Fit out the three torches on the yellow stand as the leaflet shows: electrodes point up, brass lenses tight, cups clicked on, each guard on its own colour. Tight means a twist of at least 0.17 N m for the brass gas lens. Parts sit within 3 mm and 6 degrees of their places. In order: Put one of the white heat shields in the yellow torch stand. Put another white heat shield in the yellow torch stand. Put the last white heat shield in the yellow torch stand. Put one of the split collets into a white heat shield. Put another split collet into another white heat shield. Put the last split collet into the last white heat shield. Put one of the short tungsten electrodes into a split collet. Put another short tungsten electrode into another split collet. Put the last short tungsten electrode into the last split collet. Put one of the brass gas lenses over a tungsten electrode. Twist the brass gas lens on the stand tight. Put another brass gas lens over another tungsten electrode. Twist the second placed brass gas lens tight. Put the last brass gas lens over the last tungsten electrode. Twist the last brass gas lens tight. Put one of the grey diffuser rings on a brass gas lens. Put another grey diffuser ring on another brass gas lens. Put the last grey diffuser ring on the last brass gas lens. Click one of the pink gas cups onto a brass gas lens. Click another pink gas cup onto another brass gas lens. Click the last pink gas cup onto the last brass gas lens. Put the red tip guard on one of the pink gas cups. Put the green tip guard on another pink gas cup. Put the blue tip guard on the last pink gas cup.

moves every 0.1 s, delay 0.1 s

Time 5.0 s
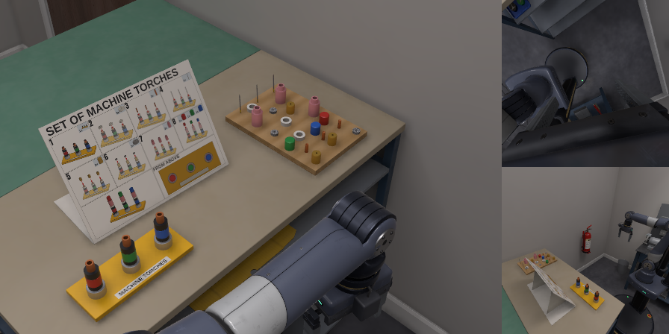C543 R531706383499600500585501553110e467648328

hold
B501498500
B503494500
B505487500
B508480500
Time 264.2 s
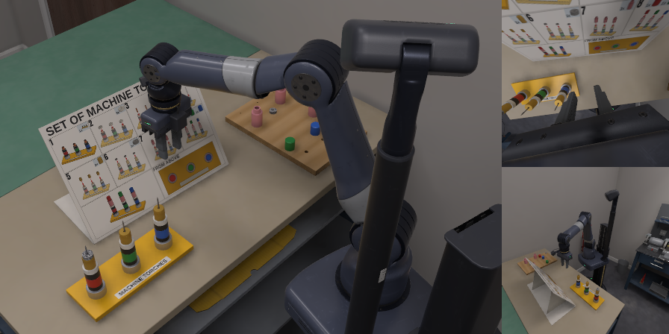C543 R456736527499600500565501576035e528657485

R530508546500509500500
R529509545501509499500
R529509545501509499500
R528510544500509500500
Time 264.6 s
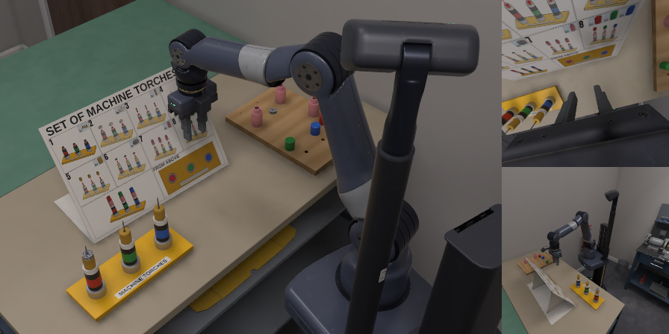C543 R468739545500600500573500568035e531659493

R529511545500509500500
R528511544501509500500
R528512543501509500500
R528513544501509500500
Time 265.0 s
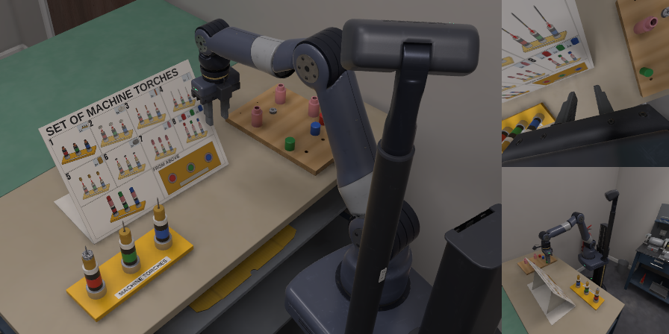C543 R482746567500600500583500556035e533662503

R528513544500508500500
R528514544500509500500
R528515544501509500500
R528516544501509500500
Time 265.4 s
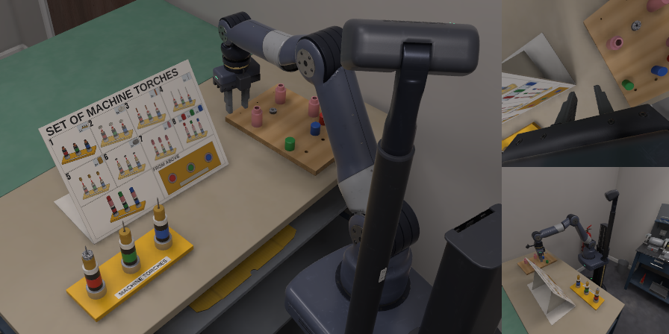C543 R492751583500600499589501546035e534669515

R528517543501508500500
R527519542500508500500
R526520541500508500500
R525522540501505500500
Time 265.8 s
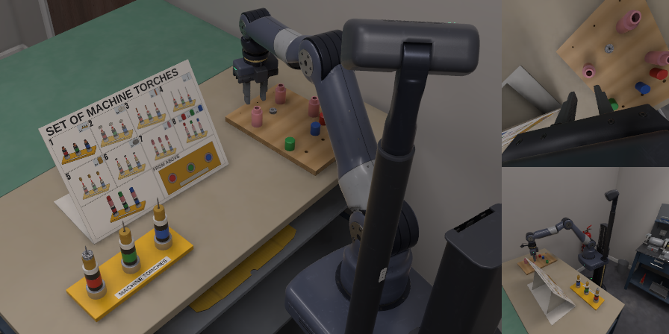C543 R506760604500600499594501533035e537680529

R524526538501502500500
R519526529
R512521517
R505513507
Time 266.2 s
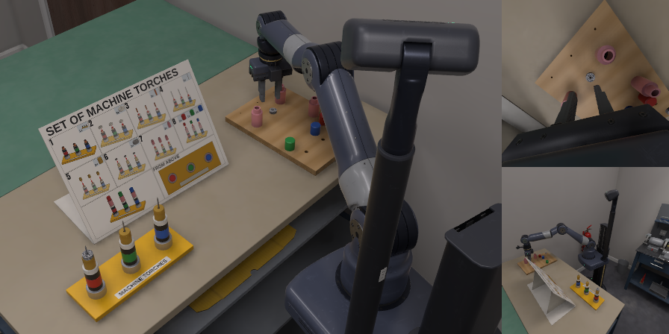C543 R514770617499600499595501531035e539693539

R502507502
hold
hold
hold
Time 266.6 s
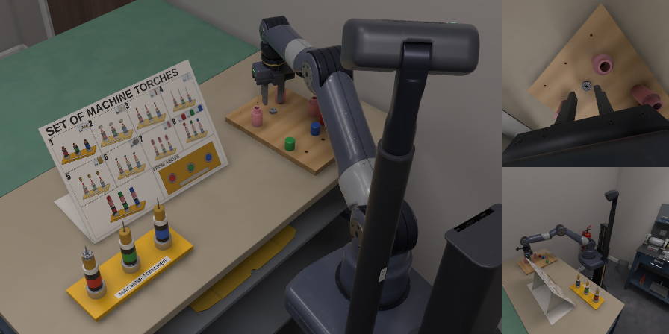C543 R515773618500600500595500531035e540694539

hold
R500503498
R501509498
R501514498
R501517498
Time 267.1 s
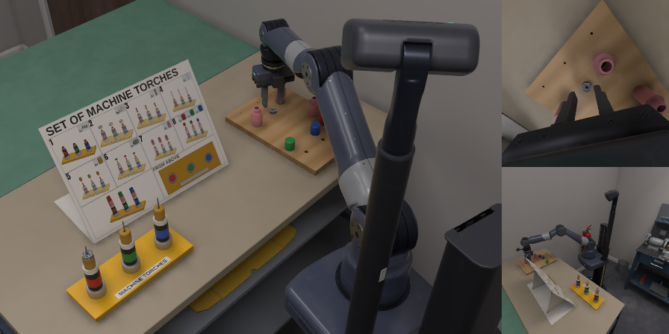C543 R515777618500600500595500531035e539695540

R500515499
R500510499
R501505499
R501502499
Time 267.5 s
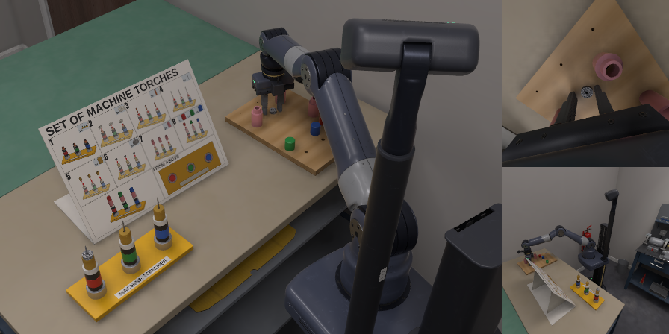C543 R515782617500600500595500531035e539696540

hold
hold
R500499499500500500465
hold
hold
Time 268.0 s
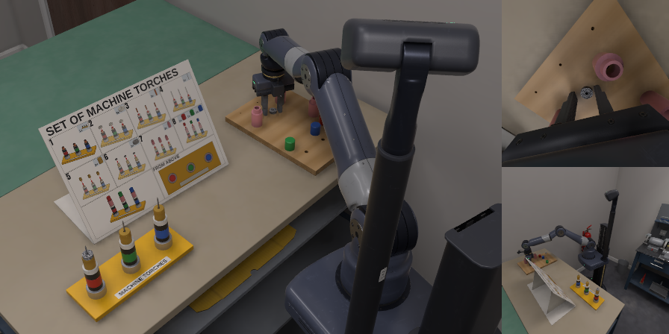C543 R515782617500600500595500531026e539696540

hold
R501498499
R501490499
R500479496
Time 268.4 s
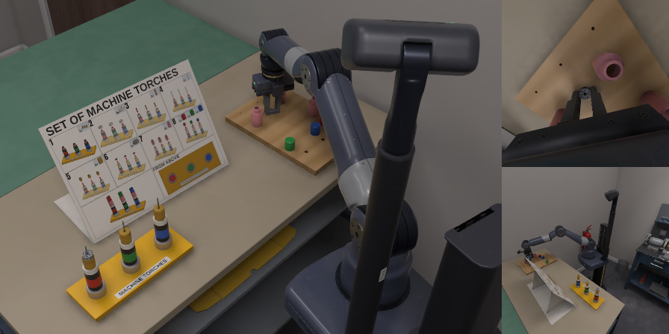C543 R515782617500600500595500531021e539696540

R499467488
R497459478
R495459468500497500500
R493465461500494499500
